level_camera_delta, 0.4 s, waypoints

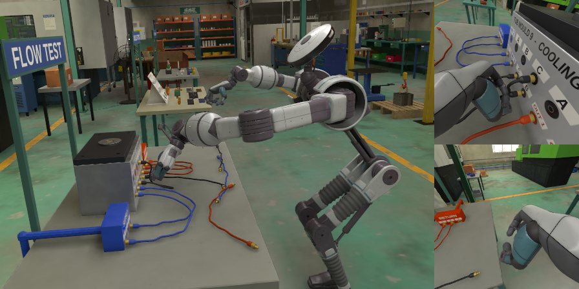R -41 453 2382, -22 83 -51, -91 0 41, 10, tips 24 37 133, 26 80 135, 8 54 92. L -311 619 1644, -62 79 6, -11 -16 98, 0, tips 25 -46 133, 28 -65 135, 9 -56 79. Base. Camera 667, -1 28 96, 100 5 0

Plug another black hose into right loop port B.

R499500500t500500500i500500500m500500500 L488502498500500500500t502484492i503514491m500500500 B500500500
